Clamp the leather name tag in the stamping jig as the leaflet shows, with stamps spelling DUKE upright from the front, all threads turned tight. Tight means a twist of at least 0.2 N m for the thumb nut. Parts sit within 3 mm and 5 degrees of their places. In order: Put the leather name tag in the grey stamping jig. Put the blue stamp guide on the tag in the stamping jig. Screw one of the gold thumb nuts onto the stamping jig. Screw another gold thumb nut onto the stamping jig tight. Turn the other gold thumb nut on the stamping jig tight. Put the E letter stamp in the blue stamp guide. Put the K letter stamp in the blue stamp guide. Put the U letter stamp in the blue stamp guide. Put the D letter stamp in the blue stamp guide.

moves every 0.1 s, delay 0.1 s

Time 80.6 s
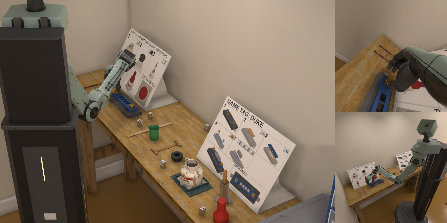C530 R433816855497600508449491586041t504521647i531581650m508582650r486549580e415791757

R500510518t518499503
R508510513t519508502
R514511507t516516501
R515511499t511521499
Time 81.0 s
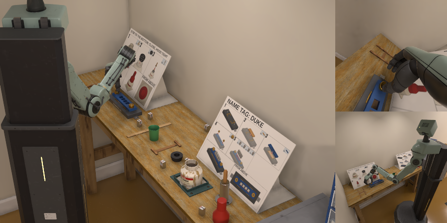C530 R435816860498600506449493586052t521511650i531581650m508582650r486549580e417788762

R513512490t504523498
R509512489t501521497
Rt499517498
R500510500t497512498
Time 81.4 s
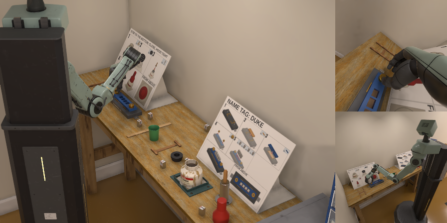C530 R440816856497600506449493586032t530531649i531581650m508582650r486549580e419788761

Rt495510499
Rt493509498
R499506503t491509498
R499501503t490509498
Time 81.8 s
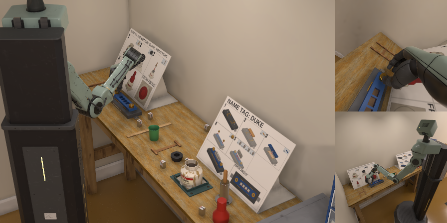C530 R440816856496600506449493586030t528532649i531581650m508582650r486549580e420788760

R498497497t489509498
R496496486t491508498
R495500483499500499500t495505499
R497507491496500498500t500497501
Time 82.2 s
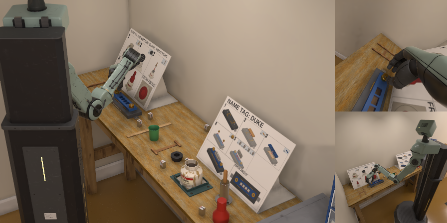C530 R439815853496600507449492586023t516540647i531581650m508582650r486549580e419790758

R499511499495500498500t503492502
R500511502496500498500t504492501
R500508501497500498500t504494501
hold
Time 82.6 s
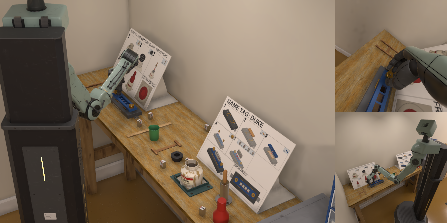C530 R439820851499600501449499586030t518532648i531581650m508582650r486549580e417790758

hold
hold
hold
hold
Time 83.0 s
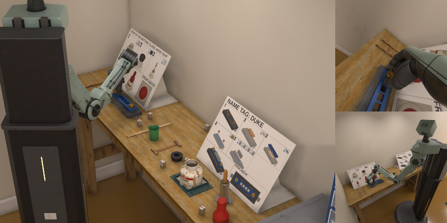C530 R439820851500600500449500586032t520531649i531581650m508582650r486549580e417790758

R490499502504500503500
R480497506508500505500
R481498511506500503500
R488500516t499504499
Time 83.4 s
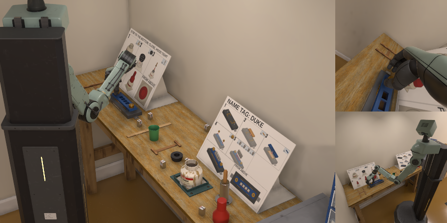C530 R434819853496600507449492586035t521527649i531581650m508582650r486549580e415792756

R498500519t498505499
R508500518t496505499
R517500512t493503499
R522500503t492500499
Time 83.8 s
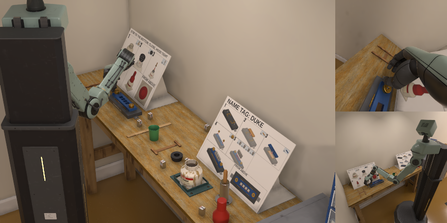C530 R433819860495600507449492586027t524535648i531581650m508582650r486549580e416790760

R519501492t492495500
R513501484t495492501
R503501480t498489502
R493501481t502489503
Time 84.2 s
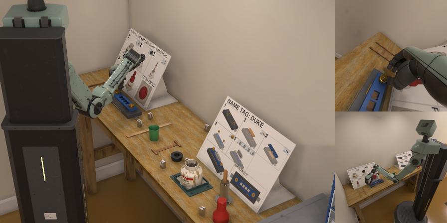C530 R440818857496600508449491586026t513537647i531581650m508582650r486549580e419789760

R484502488t506491503
R480502497t508497502
R482501507t507502500
R488501515t505506499
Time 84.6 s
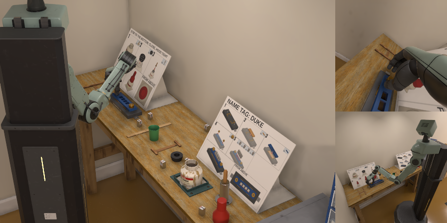C530 R434819853496600508449491586041t517522650i531581650m508582650r486549580e415792755

R498501519t503509499
R508500518t499511499
R516500512t495509499
R521500504t491505499
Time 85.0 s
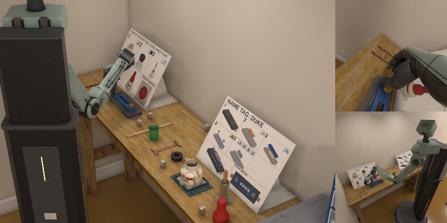C530 R433819860495600507449492586030t528533649i531581650m508582650r486549580e416790760

R520501492t490499500
R514501484t491493501
R503502480t495489502
R493502480t500485503
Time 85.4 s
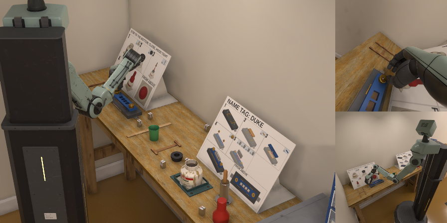C530 R440818857496600508449491586020t515542646i531581650m508582650r486549580e419789760

R484502486t505486503
R479503495t510490502
R481502507t510498501
R488501516t507503500
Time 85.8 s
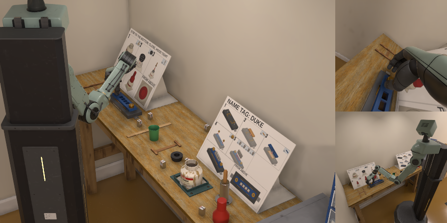C530 R433819854496600508449491586041t519522650i531581650m508582650r486549580e415792756

R498500519t503507500
R508500518t500510499
R516501511t496508499
R521500503t492507499
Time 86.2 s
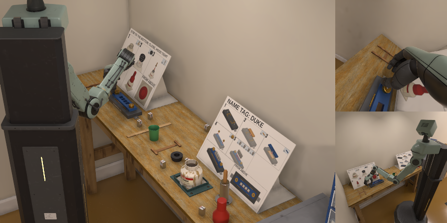C530 R434819861495600507449491586029t530533648i531581650m508582650r486549580e417789761

R520500493t490500500
R516501484t488494501
R506502479t489487502
R500500479t489478504
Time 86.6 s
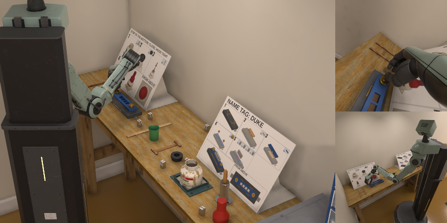C530 R438819858495600508449491586010t522552643i531581650m508582650r486549580e418789760

R500499483t493469506
Rt498462508
Rt500456509
Rt501451509
R504497489t503446508
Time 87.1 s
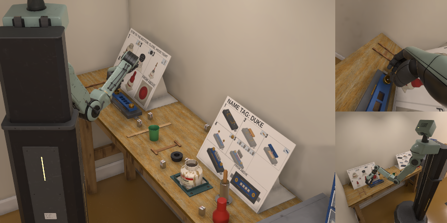C530 R437820856495600509449490585006t514556641i531581650m508582650r486549580e417791757

R505493488t505441507
R506490487t507440507
R508489483498501499500t510441506
R510489479497501498500t512442505
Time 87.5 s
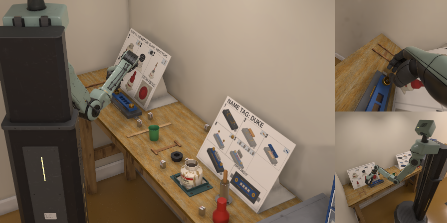C530 R436819857495599509448490585011t514551643i531581650m508582650r486549580e417791757

R510493478495501497500t515441505
R508497479493501496500t516439505
R507499480493502497500t518437505
R507501481494502498500t520436505
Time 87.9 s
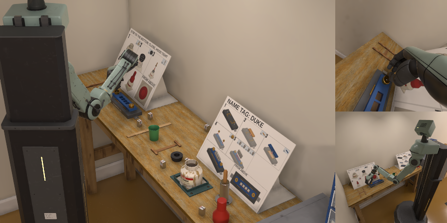C530 R437819856498600505448494585008t516555642i531581650m508582650r486549580e417790759

R506502480t520436505
R505502479496500499500
Rt518436505
hold
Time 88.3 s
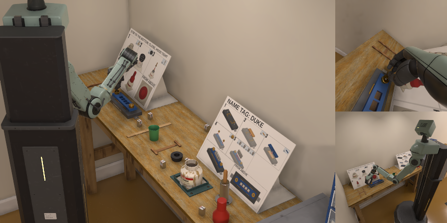C530 R438819857500600503448497586007t519555642i531581650m508582650r486549580e417789760

Rt509458509i500498500m500499500
Rt502477508i500495500m500496500
Rt501481507i500495500
Rt502482508i500495500m500496500
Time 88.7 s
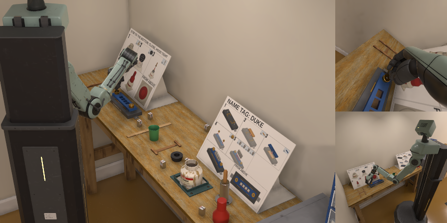C530 R438820854500600502448499586000t516565639i531577650m508579650r486549580e417790759

Rt503480510i500495500m500496500
Rt504479510i500495500m500495500
R501498490t504480510i500495500
Rt504481510i500494500m500493499
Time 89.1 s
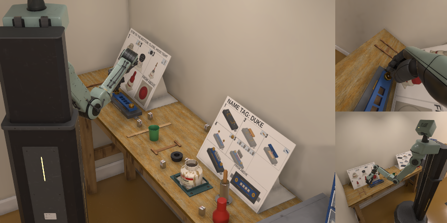C530 R439820854500600501449499586000t516568639i531572650m508578651r486549580e417790759

Ri500494500m500493499
R501499490t504482509i500494500m500492499
R502500490t504482508i500493499m500491498
Rm500490498
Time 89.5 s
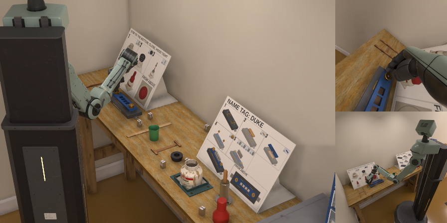C530 R439820854500600501448499586000t515569641i531566651m508577653r486549580e417790759

R502500491499503500500i499497499m500489497
R502500491499515500500m500489497
R501500491499527500500m500488497
R501500490499533500500
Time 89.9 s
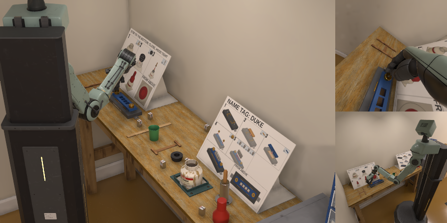C530 R439820854500600501468499595000t516568641i531565650m509576653r486549580e414793755

R501500490499532500500m500487496
R501500490500520500500t504487506i499496499m499488495
Rt505501500i497488496m498481491r500500497
Rt505505498i497486495m497479490r500500496
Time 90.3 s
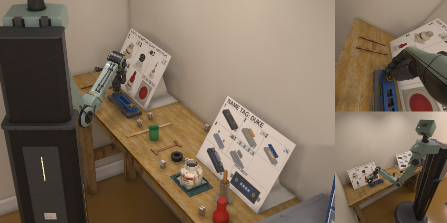C530 R439820854500600502498498600000t517569641i531564650m509576654r486549579e409795751

Rt504501500i497489496m498480491
Rr500500497
Rt504491503i498497498m500486493r500500499
Rt503475506i501509500m500499496r500500502
Rt503464508i501515501m499507498r500500505
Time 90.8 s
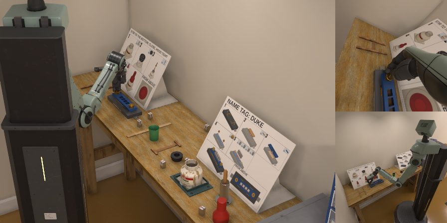C530 R439820853500600502498498600000t517570640i530564650m509576653r486549575e409796751

Rt503461509i500513501m499505497
R501498492t503452511i501513500
Rt502446511i499507499
Rt502439511
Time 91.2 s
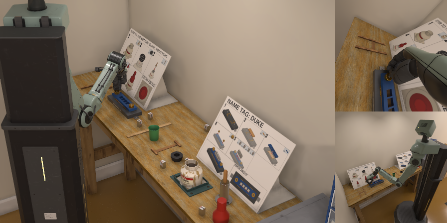C530 R439820854500600502498498600000t521564638i531579650m508582650r486549580e409795751

Rt501441509
R500510493498500500500t500456503
R501505501499498500500t497506500
R500500502499486500500t498523500
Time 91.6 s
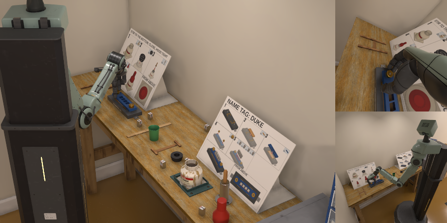C530 R439820851500600500498500600061t523502648i530583650m508582650r486549580e409796750

R500499499500473500500t499525500
R501499499501467500500t496504499i500497500m500499500
R503499502501468500500t494518497i499490498m500492498r500500497
R504500504500480500500t493532493i499484496m499485495r500500496
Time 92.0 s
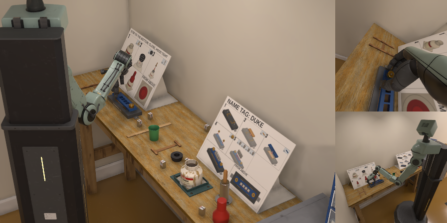C530 R438820850500600500465500594045t530518649i530582650m508581650r486549580e414793754

Rt490539490i498484495m499484494
R505499503501498499500t489533490i498484495m499480493r500500497
Rt491489504i502515504m500509503r500500503
Rt490489504i502511504m500504502
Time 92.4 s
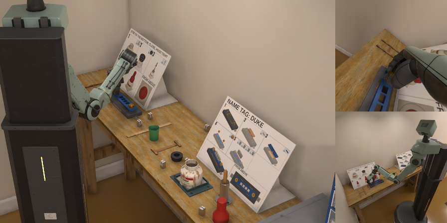C530 R438820851500600500449500586010t529541645i529568646m508573648r486549576e417791758

R504499501500500500500t493505500i501502501m500496499r500500502
Rt500528490i498483495m499483493r500500497
Rt504537486i497478493m499480492
R499499500500501500500t503532487i498483494m499484493r500500496
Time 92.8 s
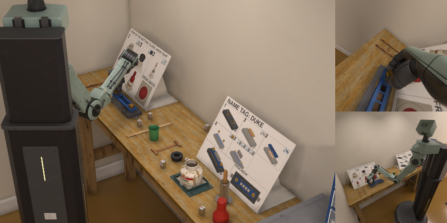C530 R439820851500600500449500586016t521538647i530573649m507572648r486549577e417790758

R500499500500512500500t502525491i498487496m500488496r500500497
R500500500500525500500t502523492i498489497m500489496r500500497
R499500500500532499500r500501497
R499500500500533499500t503527490i498487495m500487494r500501497
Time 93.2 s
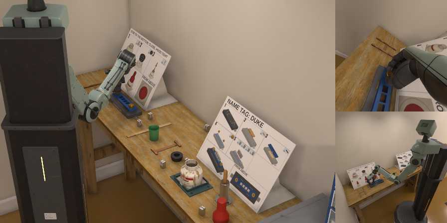C530 R439820851499600500466500594016t520538648i531572649m508572649r486549573e414793755

R500500500500522500500t505531488i497485494m499485493r500501497
R500500500500508500500t506534486i497484494m499483492r500501497
hold
Rr500501498
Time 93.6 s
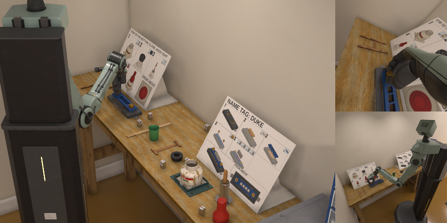C530 R439820851500600500498500600015t518538648i531571649m508572649r486550569e409796750

R500500500500501500500r500501499
R500500500500510500500
R500500500500521500500
R500500500500527500500t507533487
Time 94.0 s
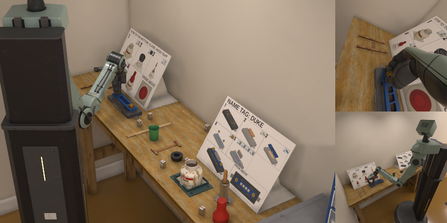C530 R439820851500600500505500600015t518538648i531571649m508572649r486551568e408796750

R500500500500528499500t506529489i497487495m499485493r500501499
R500500500500519499500t506525491i498489496m499487494
Ri498488496
R500500500499501500500t507527490i498487495m500486494
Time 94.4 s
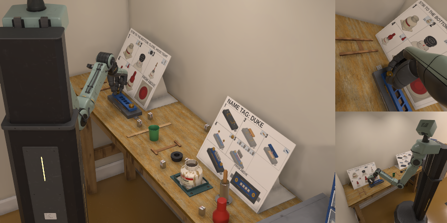C530 R439820851500600501540499592015t518538648i530572649m507572649r486552567e403797748

Rt507531488i497486495m500484493
R500500500500501500500t508534486i497484494m500483492
R500500499500510500500r500500501
R500500500500522500500
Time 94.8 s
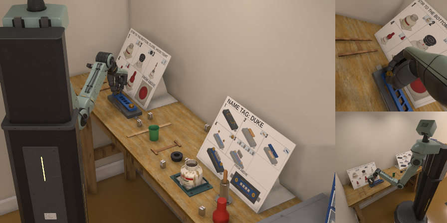C530 R439820851500600501543499590015t519538648i531571649m508573649r486552567e403797748

R500500500500527500500m498482491
R500500500499527500500
R500500500499519500500
hold
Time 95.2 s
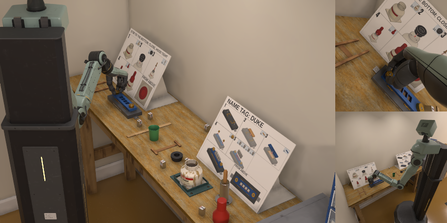C530 R439820851500600500571500570015t518538647i531571649m507572649r486552568e401797750

Rt511534486m500483492
R500500499500501500500
hold
Rt512533486i496484493
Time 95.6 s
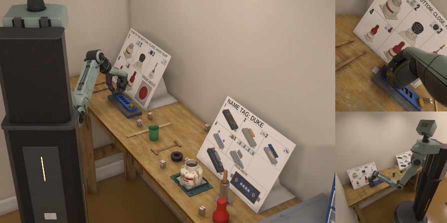C530 R439820851500600501575499566014t517539647i532571649m507572649r486552568e400797751

hold
R500500500499507500500
R500500500500514500500
R500500500500511500500
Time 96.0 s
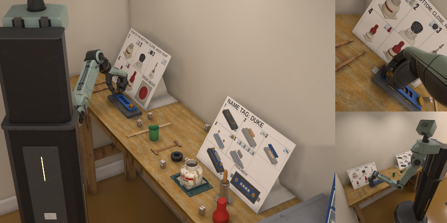C530 R439820851500600500578500562014t518539647i531572649m507572649r486552568e400796752

hold
hold
R500500500500506501500t512533486i496482493
R500500500500510501500
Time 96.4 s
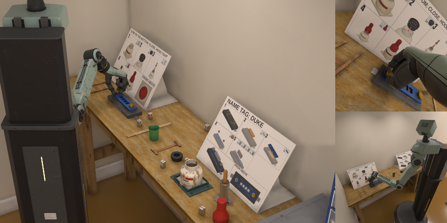C530 R439820851500600501584499554014t518539647i531571649m507572649r486552568e399796754

R500500500499507500500
hold
R500500499500502500500t513534486
hold
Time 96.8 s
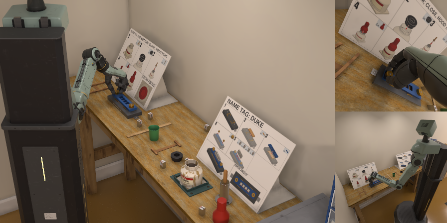C530 R439820851500600500588500548014t518539647i531572649m507572649r486552568e399795755

hold
R500500500500513500500
R500500500500525501500
R500500500499528501500
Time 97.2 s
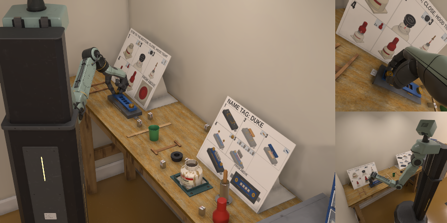C530 R439820851500600501592499540014t518539647i531572649m507572649r486552568e398795756

R500500500499527500500t514534485i496481492m500483491
R500500500500517500500
R500499499500507500500
Rt508532486m500482491
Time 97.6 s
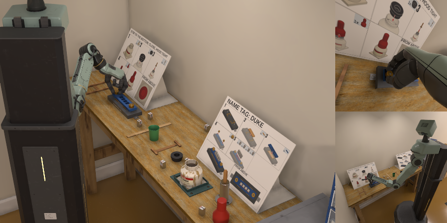C530 R439820852500600501600500507014t523539647i531571649m507572649r486552568e398791764

hold
Rt497520492i497487495m500486494
R498499497t493493503i500498499m501497498
Rt493480508i501503501m500504501
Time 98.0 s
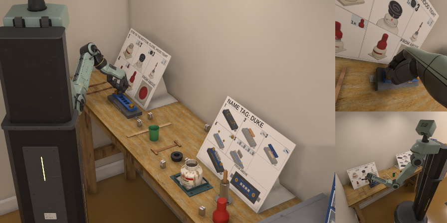C530 R440820852501600501600499504000t536560639i530568648m506569648r486552568e398790765

Ri501504501
Rt492481507m500504501
Rt493485505i500502500
Rt493486503i500503500m500504500
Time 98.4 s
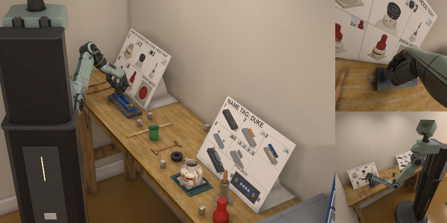C530 R439819852501600501600499504005t534549644i531572649m506573649r486552568e398790765

Rt491483503i500508500m500508500r500498503
Rt488485502i500509500m501508500r500497507
Rt491491501i500508500r500497508
Rt495499501i500503501m501501501r500498508
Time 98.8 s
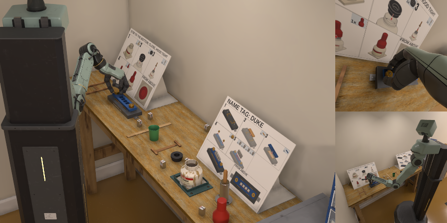C530 R439820851500600500600500504031t524530648i531580649m507581649r486550571e398791765

Rt499503500
Ri500498500r500500503
Ri500499500r500500502
hold
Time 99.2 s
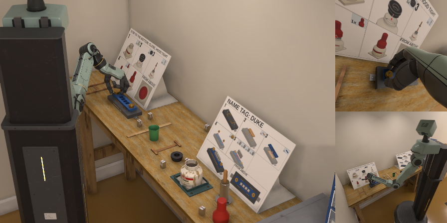C530 R439820851500600500600500505034t520529648i531582650m508582650r486548579e398790765

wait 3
R500499500
hold
R500499500
R500495500
R500490499500499500500
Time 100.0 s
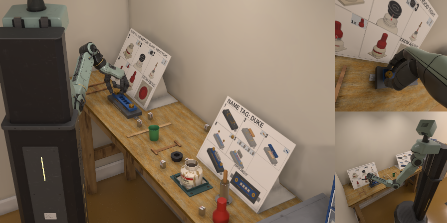C530 R439819851500600500600500505034t520529648i531582650m508582650r486548580e398790765

R498485493500495500500
R497481486499491500500
R496483479499487500500
R495489474500485500500
